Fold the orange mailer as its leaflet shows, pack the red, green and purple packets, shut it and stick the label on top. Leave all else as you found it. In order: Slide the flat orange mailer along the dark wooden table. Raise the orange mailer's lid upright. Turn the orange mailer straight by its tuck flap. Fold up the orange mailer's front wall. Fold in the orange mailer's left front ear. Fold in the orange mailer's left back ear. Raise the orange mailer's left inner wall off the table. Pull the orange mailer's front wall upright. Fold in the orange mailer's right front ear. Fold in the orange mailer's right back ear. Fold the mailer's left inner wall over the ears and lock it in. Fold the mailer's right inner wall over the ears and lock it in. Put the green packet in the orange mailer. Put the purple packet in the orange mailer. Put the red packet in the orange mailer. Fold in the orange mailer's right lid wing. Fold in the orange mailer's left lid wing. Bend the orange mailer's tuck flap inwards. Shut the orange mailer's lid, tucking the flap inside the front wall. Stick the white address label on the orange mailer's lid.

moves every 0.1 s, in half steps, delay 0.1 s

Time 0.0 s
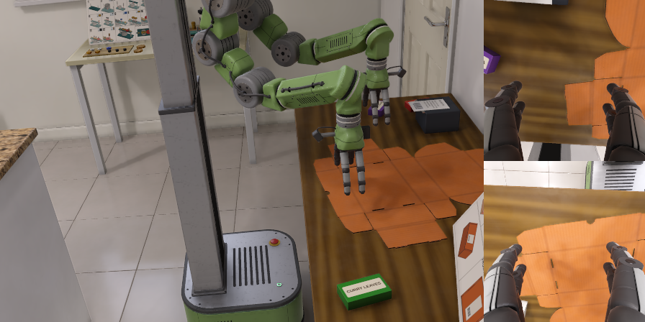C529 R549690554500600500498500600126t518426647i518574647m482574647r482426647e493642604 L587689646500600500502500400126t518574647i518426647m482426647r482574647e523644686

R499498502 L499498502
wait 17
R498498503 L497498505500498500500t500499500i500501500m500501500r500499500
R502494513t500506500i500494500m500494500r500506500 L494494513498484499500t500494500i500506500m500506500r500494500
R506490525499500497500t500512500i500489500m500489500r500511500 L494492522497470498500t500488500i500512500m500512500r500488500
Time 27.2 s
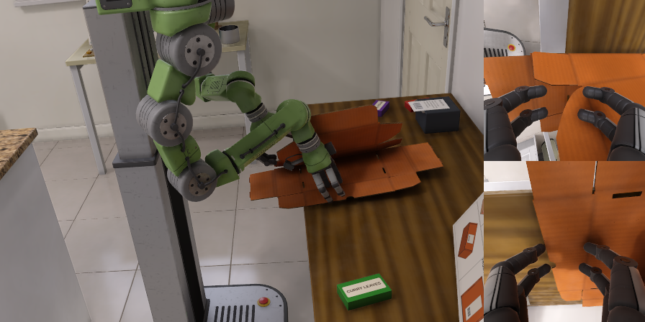C529 R541706563540592499506499600054t518465646i518534646m482529645r482471645e451665526 L511697598543590493590457500049t519532631i518468631m482468631r482526630e445655667

Ri500497500 Lt500500501r500506501
Rt500488501i500517502m500517502r500483502 Lr500508500
Rt500485501i500521502m500521502r500479502 L499500502r500509499
Rr500482501 Lm500500501r500508500
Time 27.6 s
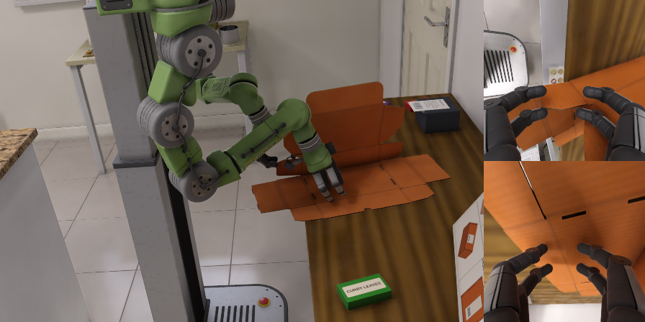C529 R541705563539592497507500600058t518461647i518535647m482534647r482465647e452664526 L511698597541591494591458499049t519533632i518468631m482467631r482528632e445655665

Lr500506500
Lr500504499
hold
Lr500500499
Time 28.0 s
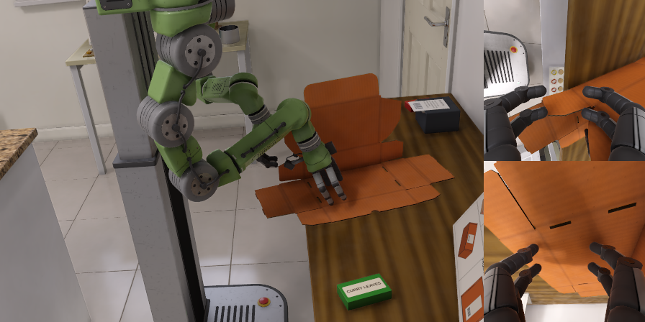C529 R541705563539592497507500600079t518453647i518548647m482547647r482452647e452664526 L511698597541591494591459499049t519532632i518468631m482467632r482535631e445655665

Lr500498500
hold
hold
hold
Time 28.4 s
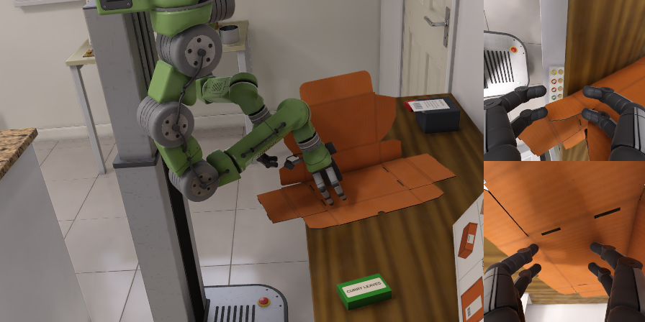C529 R541705563539592497507500600079t518452647i518548647m482548647r482452647e452664526 L511698597541591494591459499049t519532632i518468631m482467632r482534631e445655665

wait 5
R510482504505488503500t500503500i500498500m500498500r500502500
R518464509511474505500t500508493i500492494m500492494r500508494
R525448513513466506500t500512488i500489489m500489489r500511489
R524444515512466507500t500511486i500488485m500488485r500512485
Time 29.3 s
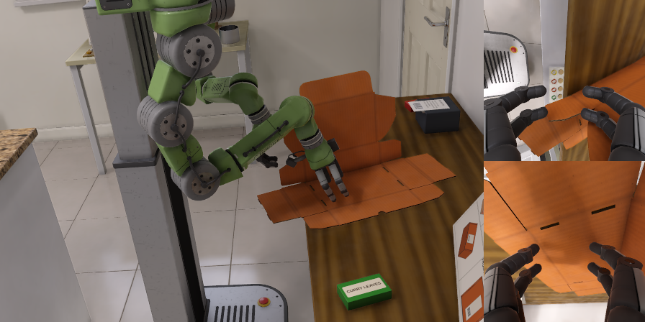C529 R543701565537593506495496600068t518458643i518542644m482542644r482458644e455664528 L511698597541591494591459499049t519532632i518468631m482467632r482533631e445655665

R525436517512468507500t500511492i500493496m500493496r500507496
R524430519512474507500t500511499i500485499m500485499r500515499
R525420525511484505500t500497503i500497496m500497496r500503496
R523410528510492506500t500495500i500500494m500500494r500500494
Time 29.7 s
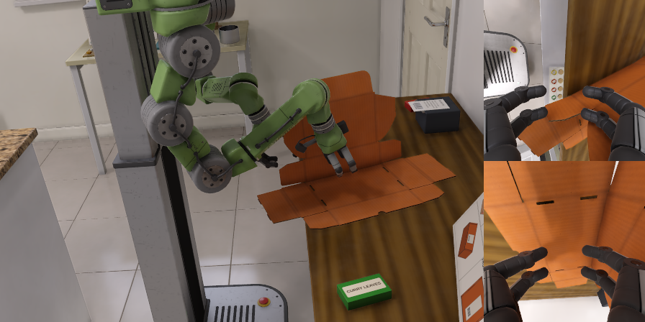C529 R548687569529593521475487596040t518473634i518528636m482528636r482472636e466661533 L511698597541591494591459499049t519532632i518468631m482467632r482533631e445655665

R522402532509498505500t500496496r500496496
R521398534509500505500t500502495i500502499m500502499r500498499
R519398538509500505500t500506499i500490496m500490496r500510496
R519400542509500505500t500499501i500499500m500499500r500500499e555432524 Le500502500
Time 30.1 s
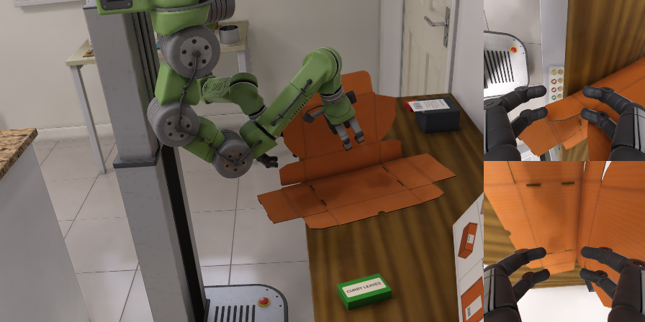C529 R553667576526593527474480594046t518469631i518530630m482530631r482470631e479652538 L511698597541591494591459499049t519532632i518468631m482467632r482533631e445655665

R518402546506498506500t500504498i500496499m500496499r500504499e546418524 Le500504500
R515408552503498507500t500499499i500505502m500505502r500495502
R513414559501498505500
R511424566501498505500
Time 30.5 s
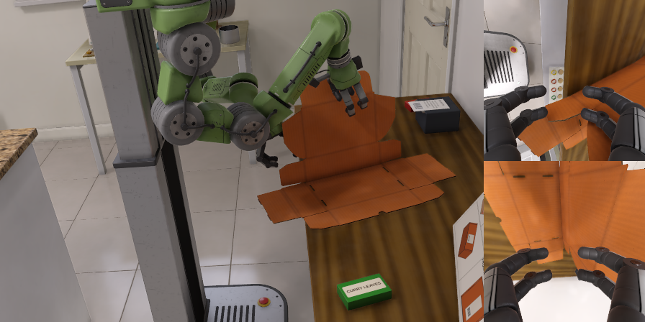C529 R557648586521593530474476594041t518471631i518527630m482527630r482472630e489636544 L511698597541591494591458499049t519532632i518468631m482467632r482533631e445656665

R507446572500500504500
R501472575501500503500
R494490576
R492498570
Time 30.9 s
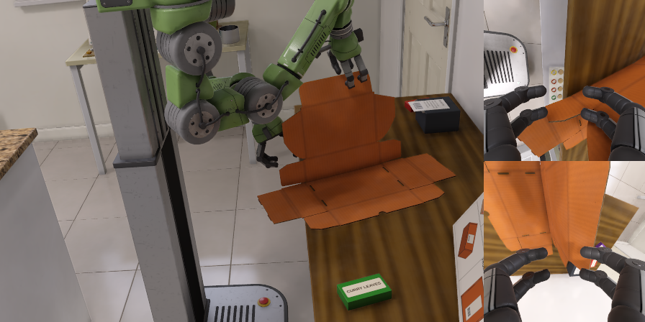C529 R558639601518594530475475594044t518470631i518530631m482530631r482470631e496629553 L511698597541591494591459499049t519532632i518468631m482467632r482533631e445656665

R489516552
R491534530
R494544510
R498544499
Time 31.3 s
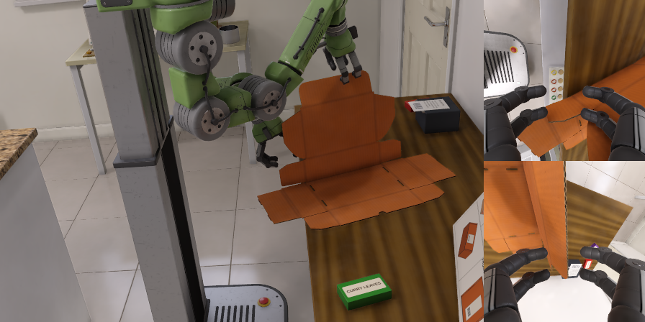C529 R557642611518594530475475593044t518470631i518530631m482530631r482470631e497632557 L511698598541591494591459499049t519532632i518468631m482467632r482533631e445656665

R499542490
R500536484
R500520488
R499506495
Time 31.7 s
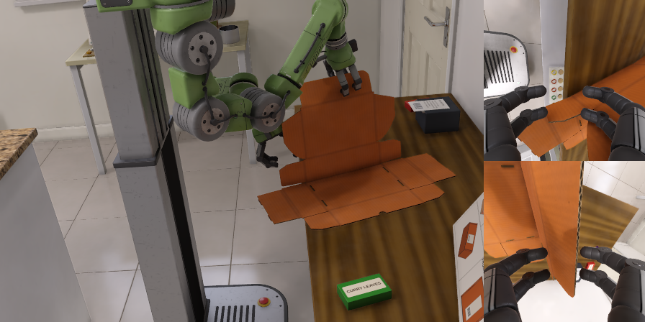C529 R557651610518593530475475593044t518470631i518530631m482530631r482470631e495639555 L511698597541591494591459499049t519532632i518468631m482467632r482533631e445656665

hold
hold
Rt500502500i500495500m500495500r500505500
hold
Rt500503500i500495500m500495500r500505500
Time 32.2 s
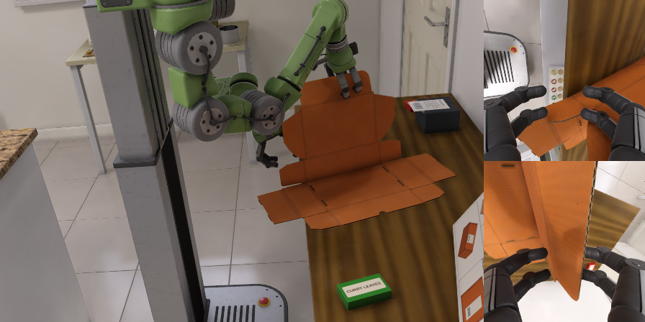C529 R557652610518593530475475593040t518471631i518527631m482527631r482473631e495639555 L511698597541591494591459499049t519532632i518468631m482467632r482533631e445656665

Rt500506500i500495500m500495500r500505500
Rt500505500i500495500m500495500r500505500
Ri500495500m500495500r500505500
Rt500503500i500495500m500495500r500505500
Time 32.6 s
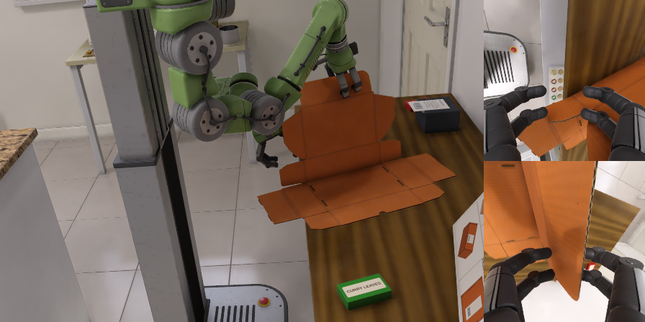C529 R557652610518593530475475593029t518476631i518521631m482521631r482479631e495639555 L511698597541591494591459499049t519532632i518468631m482467632r482533631e445656665

Rt500503500i500495500m500495500r500505500
Rt500504500i500495500m500495500r500505500
Rt500504499i500495500m500495500r500505500
Rt500504499i500495500m500495500r500505500
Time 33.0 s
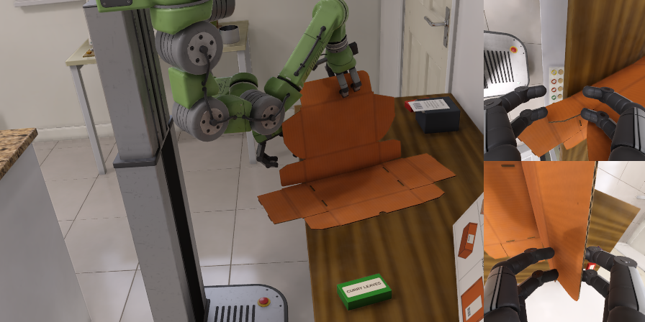C529 R557652610518593530475475593019t518481631i518515631m482516631r482485631e495639555 L511698597541591494591459499049t519532632i518468631m482467632r482533631e445656665

Rt500504500i500495500m500495500r500505500
Rt500499500i500495500m500500499r500505500
Ri500495500m500501499r500505500
Ri500495500r500505500
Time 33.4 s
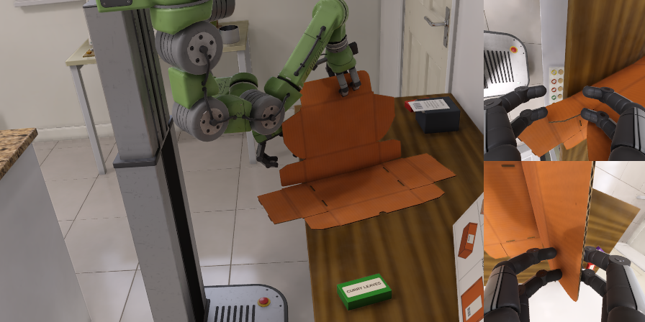C529 R557652610518593530474475593013t518481631i518510631m482514631r482490631e495639555 L511698597541591494591459499049t519532632i518468631m482467632r482533631e445656665

R499500497500500500500i500495500r500500499
Rt500504499i500497498m500496498r500503498
R498498499t500509497i500492494m500489495r500509494
Rt500512495i500487491m500484492r500515491
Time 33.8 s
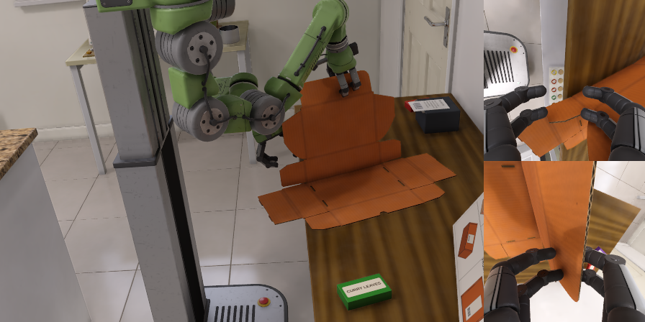C529 R557652609518594530475475593006t518484630i518506630m482514630r482491630e495639555 L511698597541591494591459499049t519532632i518468631m482467632r482533631e445656665

Rt500510495i500487490m500484491r500516490
Ri500487491
Rm500487492 Lr500499501
hold
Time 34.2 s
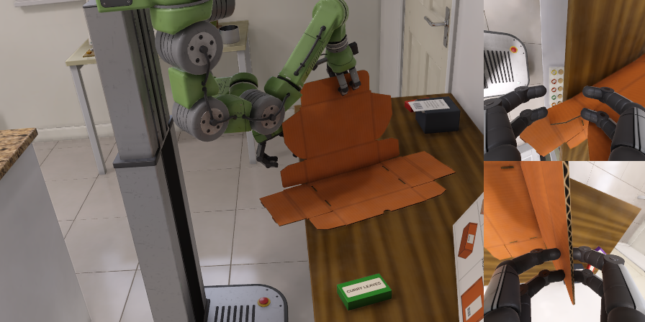C529 R557652609519594530474475593000t518488628i518504629m482510628r482493629e495639555 L511698597541591494591459499049t519532632i518468631m482467632r482533631e445656665

Rm500489494
L498498503
L500494512503502499500
L502490527504502500500
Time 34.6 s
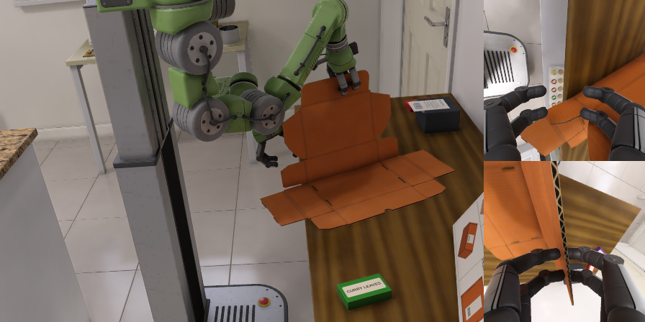C529 R557652610519594530475475593000t518488628i518504629m482510628r482493629e495639555 L511698599541591495591459498049t519533632i518468631m482467632r482532632e444655665

L505488541506504501500
L508484552506504501500
L509482557508502502500
L517480560507500504500
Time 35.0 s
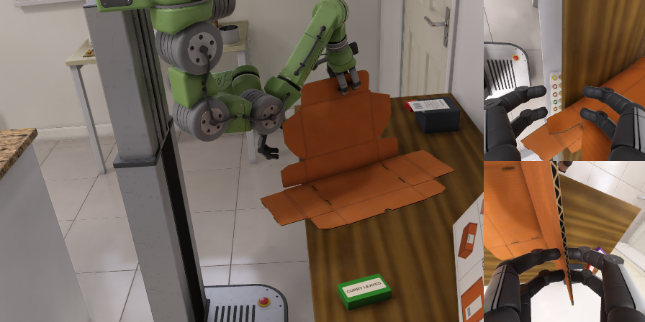C529 R557652610519594530475475593000t518488628i518504629m482510628r482493629e495639555 L513696607540592497591460495049t519533632i518468631m482467632r482532632e436653664

L528482562508498510500
L540480564509498512500
L551480566509498512500
L558480566510496511500
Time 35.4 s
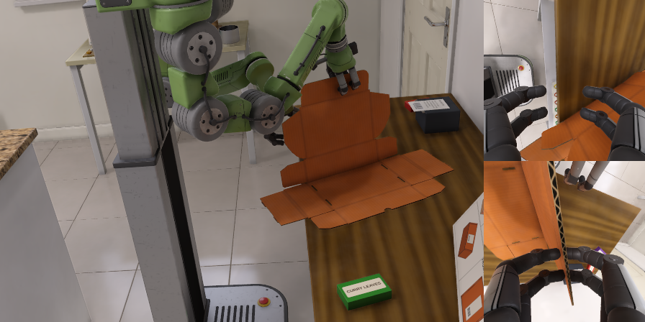C529 R557651609519594530474475593000t518488628i518504629m482510628r482493629e495639555 L520691622532595502594468493049t519533632i518467631m482467632r482532632e429655640

L561482565513496510500
Rm500490495 L564484565517496510500
L563486562521494508500
R498500499 L566488557525494506500
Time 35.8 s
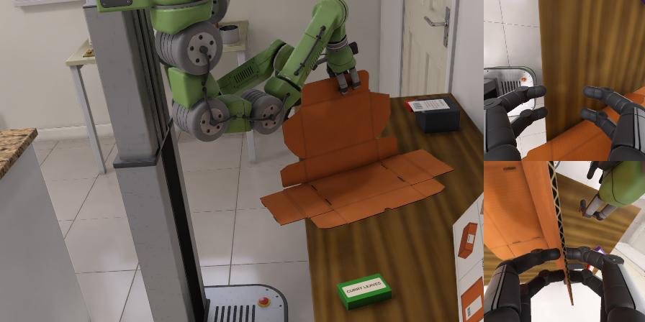C529 R557651609519594530475475593000t518488628i518504629m482510628r482493629e495639555 L533688636525596513597476494049t519533632i518467631m482467632r482532632e446658631

L569488556527494505500
L573488554527494505500
Rr500515490 L574490552525494506500
L568492546516498505500
